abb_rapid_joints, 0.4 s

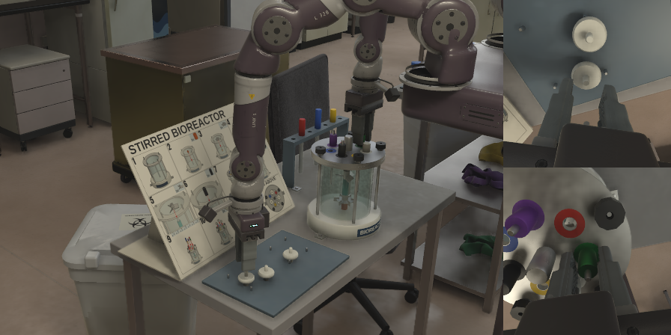R joints -32 36 37 101 1 6 33, 331 -21 224, 0 0 -100, -5 -100 0, 24. L joints 39 67 36 72 0 4 -160, 333 411 71, 1 1 -100, -86 51 0, 29. Torso joints 930. Base. Camera -426 1274 782, 60 -69 -40, -76 -65 0
T_ROB_R: MoveAbsJ [-31.7,36.1,37.2,101.1,1.3,5.7,33.1], vmax, fine, tool0;
T_ROB_R: g_MoveTo 23.9;
T_ROB_L: MoveAbsJ [39.2,67.5,36.2,72.0,0.3,3.7,-159.9], vmax, fine, tool0;
T_ROB_L: g_MoveTo 29.0;
Set_torso [930.2];
Set_base [0.0,0.0,0.0];

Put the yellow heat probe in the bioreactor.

T_ROB_R: MoveAbsJ [-31.7,35.5,37.1,101.4,1.4,6.1,33.0], vmax, fine, tool0;
T_ROB_L: MoveAbsJ [39.2,67.7,36.2,71.8,0.3,3.7,-159.9], vmax, fine, tool0;
Set_base [0.0,-0.1,0.0];
